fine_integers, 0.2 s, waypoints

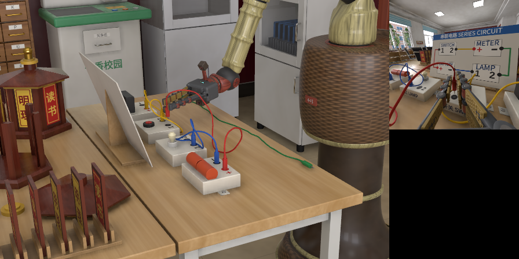R 715 -43 877, 94 34 -9, 34 -94 1, 12. Camera 1400 1476 1407, -42 -84 -35, -89 46 -3
71488,-4295,87701,-21338,-3815,-19502,1156

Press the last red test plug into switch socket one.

71483,-4270,87526,-21338,-3817,-19502,0
